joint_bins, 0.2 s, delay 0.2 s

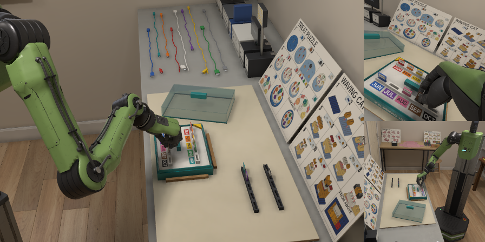R joints -21 35 124 -72 73, 388 -331 905, 18 12 -98, 67 -74 4, 0, tips 15 40 124, 24 54 125, 7 53 125, -10 43 56. Torso joints 805. Base. Camera -589 -1042 1789, 69 46 -55, 53 -85 -5

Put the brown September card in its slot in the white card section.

128 127 125 131 127 0 128 128 128 128 128 128 128 128 128 128 128 128 128 128 128 128
